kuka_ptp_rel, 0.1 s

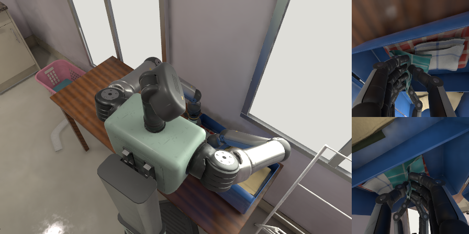R joints 65 27 -117 97 -26 -20 -4, 416 4 90, 10 43 -90, -88 47 12, 0, tips 0 -10 146, 23 6 145, 0 7 149, -23 4 144. L joints 78 15 -127 77 -45 11 -51, 466 77 93, -20 -15 -97, 88 -46 -11, 0, tips 0 4 144, 23 -11 147, 0 -10 150, -23 -10 147. Torso joints 938. Base. Camera -304 -334 1452, 49 34 -80, 57 -82 0

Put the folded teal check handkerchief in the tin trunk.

R: PTP_REL {A1 -0.22, A2 -0.16, A3 -0.13, A4 -0.84, A5 0.52, A6 -0.08, A7 -0.49}
L: PTP_REL {A1 -0.78, A2 -0.25, A3 0.76, A4 -1.52, A5 -0.20, A6 0.20, A7 -1.00}
